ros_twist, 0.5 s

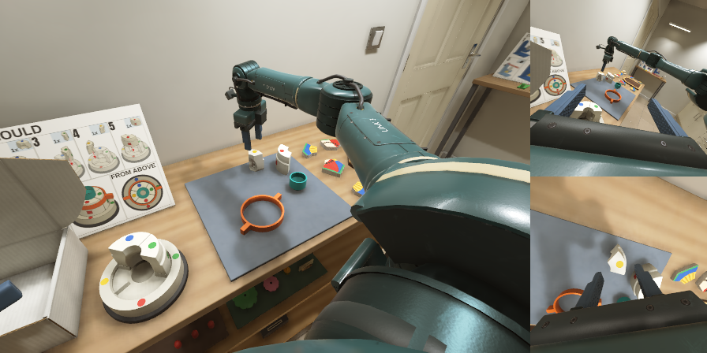R 582 -492 127, 3 -9 -100, 27 -96 10, 55. L 390 60 278, 18 -98 -7, -96 -19 18, 110. Base. Camera 90 -60 515, 55 -54 -64, -70 -71 0

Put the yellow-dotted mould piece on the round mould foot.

right_twist: {linear: {x: 0.000, y: -0.001, z: -0.015}, angular: {x: 0.00, y: 0.00, z: 0.00}}
right_gripper: {position: 0.055}
left_twist: {linear: {x: 0.000, y: 0.000, z: 0.000}, angular: {x: 0.00, y: 0.00, z: 0.00}}
left_gripper: {position: 0.110}
cmd_vel: {linear: {x: 0.000, y: 0.000}, angular: {z: 0.000}}
